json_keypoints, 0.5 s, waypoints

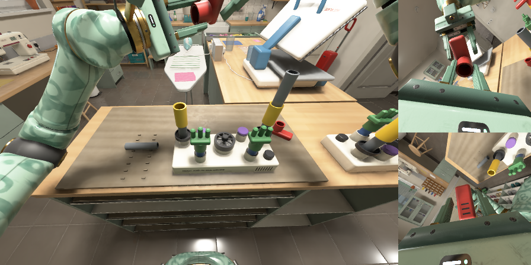R 552 -56 422, 2 76 -65, -66 -48 -58, 55. L 540 -11 400, 51 -85 11, -29 -30 -91, 36. Base. Camera 165 -3 429, 69 -2 -72, -3 -100 0
{"right": {"points": [549.5, -147.0, 500.4, 576.9, -37.9, 444.1, 527.0, -73.6, 400.8]}, "left": {"points": [478.6, 91.2, 386.1, 531.5, -19.5, 374.5, 547.9, -2.9, 425.2]}, "base": [0.0, 0.0, 0.000]}

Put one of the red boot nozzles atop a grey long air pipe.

{"right": {"points": [549.2, -141.4, 494.9, 568.6, -38.0, 431.9, 534.6, -62.1, 402.4]}, "left": {"points": [478.7, 91.1, 386.0, 532.4, -18.7, 377.2, 547.1, -3.9, 422.5]}, "base": [-0.1, 0.1, 0.000]}
